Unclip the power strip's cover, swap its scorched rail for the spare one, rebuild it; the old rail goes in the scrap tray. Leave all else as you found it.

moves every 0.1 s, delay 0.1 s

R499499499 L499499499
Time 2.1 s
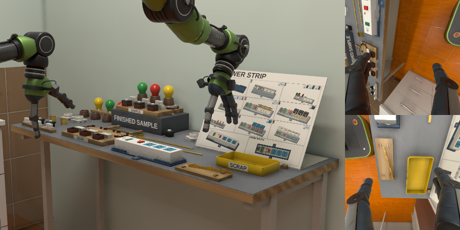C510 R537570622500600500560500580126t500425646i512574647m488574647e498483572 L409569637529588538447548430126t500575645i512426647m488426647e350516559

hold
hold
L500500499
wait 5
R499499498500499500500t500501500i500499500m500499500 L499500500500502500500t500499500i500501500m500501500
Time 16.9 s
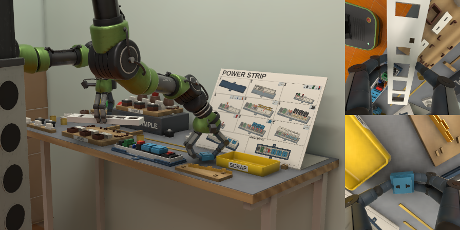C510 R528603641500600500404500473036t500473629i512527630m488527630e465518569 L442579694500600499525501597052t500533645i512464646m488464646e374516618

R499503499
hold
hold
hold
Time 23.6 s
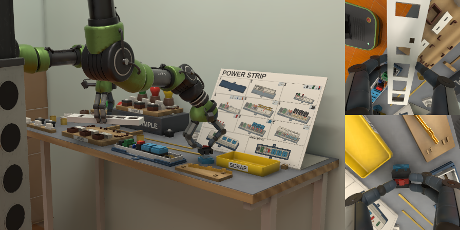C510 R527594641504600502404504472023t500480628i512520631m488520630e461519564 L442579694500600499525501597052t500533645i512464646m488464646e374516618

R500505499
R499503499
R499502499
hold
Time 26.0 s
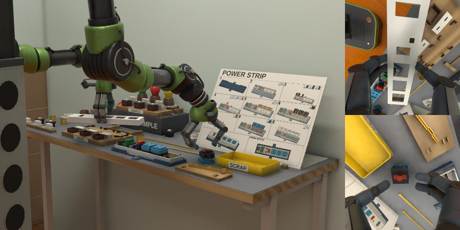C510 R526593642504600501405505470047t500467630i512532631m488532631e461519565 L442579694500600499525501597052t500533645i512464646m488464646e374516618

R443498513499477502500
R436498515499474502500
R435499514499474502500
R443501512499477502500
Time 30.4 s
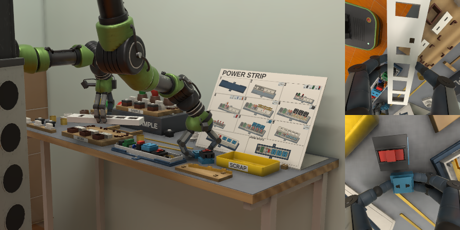C510 R523605654500600500404500473037t500473628i512527630m488527630e468516578 L442579694500600499525501597052t500533645i512464646m488464646e374516618

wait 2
Rt500503499i500496499m500497499
Rt500501500i500499500m500499500
Rt500499500i500501500m500501500
Rt500498500i500502500m500502500
Rt500497500i500504500m500504500
Rt500497500
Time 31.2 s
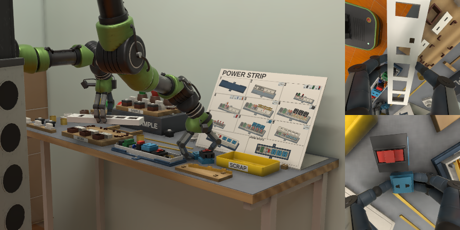C510 R523605654500600500404500473039t500471629i512528630m488528630e468516579 L442579694500600499525501597052t500533645i512464646m488464646e374516618

hold
Rt500498500
Ri500501500
R499496500
R499492500
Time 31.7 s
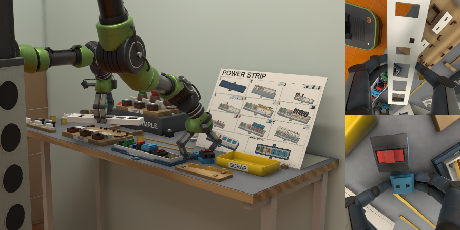C510 R523605654500600500404500473046t500468629i512531630m488531630e468516579 L442579694500600499525501597052t500533645i512464646m488464646e374516618

R499487500t500499501
R497483499
R489483498500495500500
R476485496500489500500
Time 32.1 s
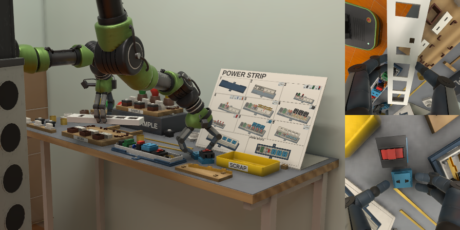C510 R522601654500600500404500472047t500467629i512532630m488531630e467516577 L442579694500600499525501597052t500533645i512464646m488464646e374516618

R461486493500482500500
R450486492500477500500 Lt500468489i500531490
R444489491500474500500 L499499499
R444494492500474500500
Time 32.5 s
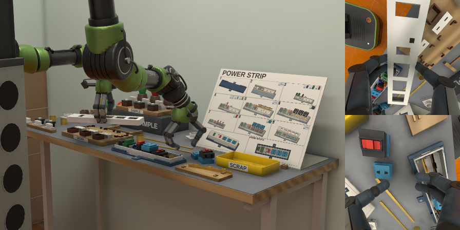C510 R509596652500600500413500451047t500467630i512532630m488531630e461519568 L442579694500600499525501597052t500533645i512465646m488464646e374516618

R451498493500477500500
R462500494500482501500
R477503497501489501500
R490505499
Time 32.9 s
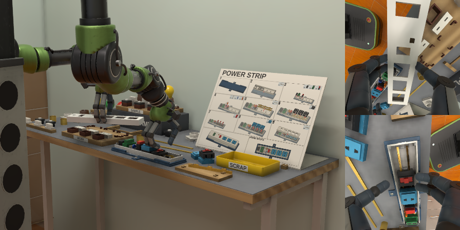C510 R492595649501600500429500430047t500467630i512532630m488531630e456520557 L442579694500600499525501597052t500533645i512465646m488465646e374516619

R497505499
hold
hold
hold
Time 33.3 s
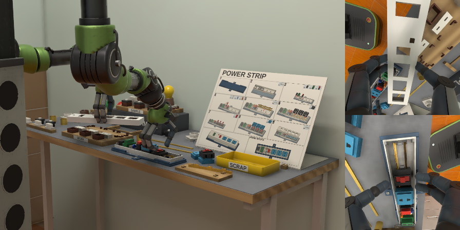C510 R491597649500600500430500428047t500467630i512532630m488531630e455520556 L442579694500600499525501597052t500533645i512465646m488465646e374516619

R499502499t500504500i500496500m500496500
R499505498499500500500t500512500i500488500m500488500
R499507499t500512500
R499506499t500501499i500499500m500499500
Rt500503498i500498499m500498499
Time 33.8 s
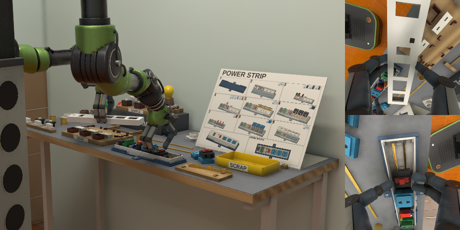C510 R491598649500600500430500428030t500476630i512523630m488523630e456520556 L442579694500600499525501597052t500533645i512465646m488465646e374516619

Rt500501500i500499500m500500501
Rt500505500i500497500m500497500
Rt500505499i500496499m500497499
Rt500503499i500498499m500497499
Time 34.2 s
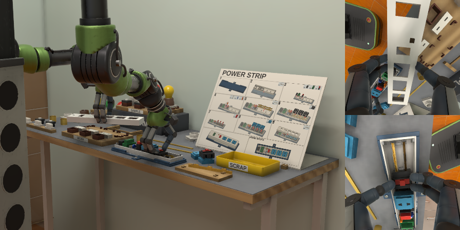C510 R491599649500600500430500428027t500478629i512522630m488522631e456520557 L442579694500600499525501597052t500533645i512465646m488465646e374516619

R500499499t500503499i500497499m500497499
hold
Rt500503499m500497499
R499501499t500503499i500497499m500496499
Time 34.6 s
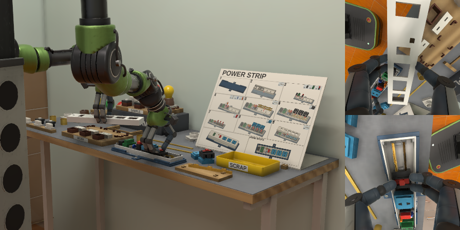C510 R491599649500600500430500428023t500480628i512521630m488521630e456520556 L442579694500600499525501597052t500533645i512465646m488465646e374516619

Rt500504499i500496499
hold
Rt500504498m500495498
R499500499
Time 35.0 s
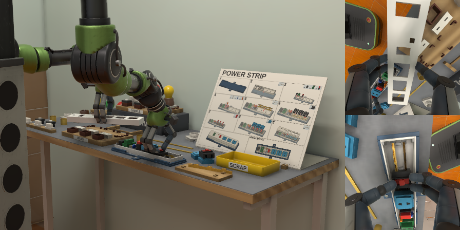C510 R491599649500600500430500428023t500480628i512521631m488521631e456520556 L442579694500600499525501597052t500533645i512465646m488465646e374516619

R499499499
R499498500
R500497500
R500495500
R500493499
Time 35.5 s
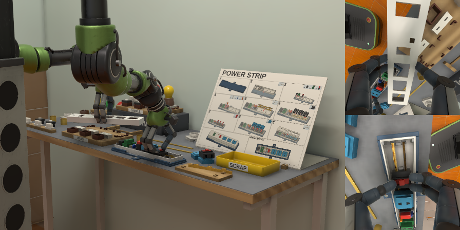C510 R491599649500600500430500428023t500480628i512521631m488521631e456520556 L442579694500600499525501597052t500533645i512465646m488465646e374516619

R499489499
R501486499500501500500
R510488501501505500500
R522491503501511499500
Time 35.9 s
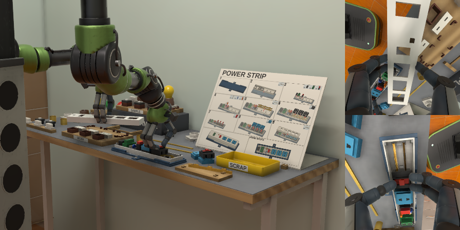C510 R491596649500600500430500428023t500480628i512521631m488521630e455520556 L442579694500600499525501597052t500533645i512465646m488465646e374516619

R537496505501518499500
R548498506501523498500
R555499508501526498500
R555499507501526497500
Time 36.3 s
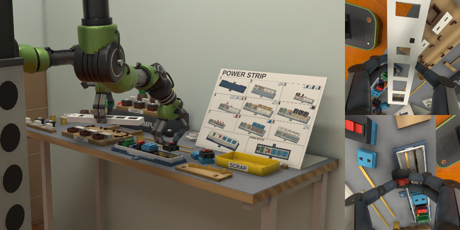C510 R502594651501600501418501443023t500480628i512521631m488521630e457519561 L442579694500600499525501597052t500533645i512465646m488465646e374516619

R548499506501522497500
R537501504500517497500
R522504502500511498500
R510506501
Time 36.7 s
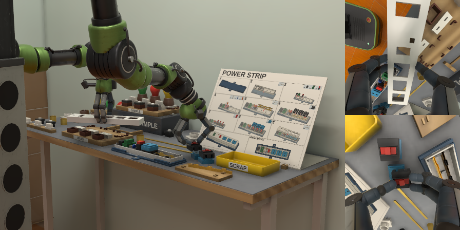C510 R520594653503600501405504468023t500480628i512520631m488521630e463518572 L442579694500600499525501597052t500533645i512465646m488465646e374516618

R502506500
R499504500
hold
hold
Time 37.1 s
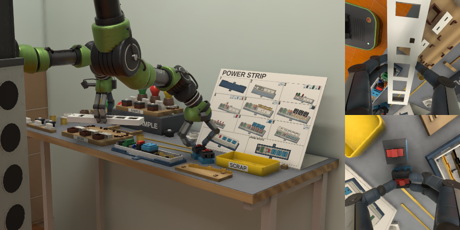C510 R523596654504600501404504473023t500480628i512520631m488521630e465517574 L442579694500600499525501597052t500533645i512465646m488465646e374516618

R499500499
hold
hold
Rt500503499m500497498
Rt500501500i500499500m500499500
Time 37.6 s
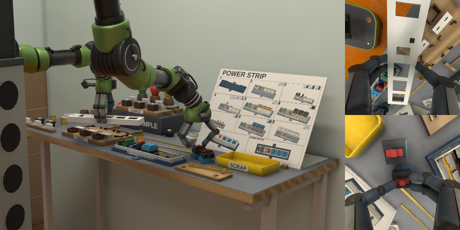C510 R523597654504600501404505473023t500480628i512520631m488521630e465517574 L442579694500600499525501597052t500533645i512465646m488465646e374516618

Rt500499500i500501500m500501500
Rt500498500i500503500m500503500
Rt500496500i500504500m500504500
Rt500490500i500509500m500509500
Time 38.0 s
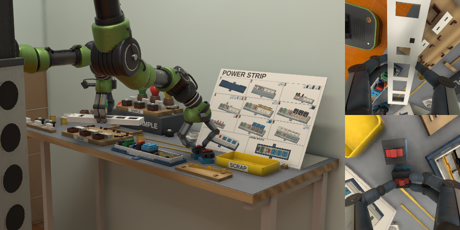C510 R523597654504600501404505473026t500479628i512522631m488522630e465517574 L442579694500600499525501597052t500533645i512465646m488465646e374516618

Rt500490500i500509500m500509500
Rt500492501
hold
hold
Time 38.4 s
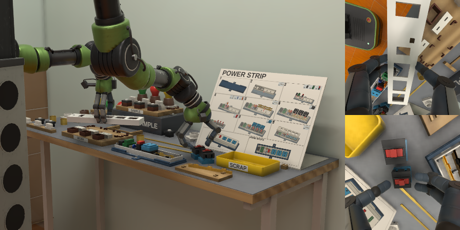C510 R523597654504600501404505473046t500468629i512531631m488531630e465517574 L442579694500600499525501597052t500533645i512465646m488465646e374516618

hold
R499496500
R499494500
R499491499
R498491499500499500500
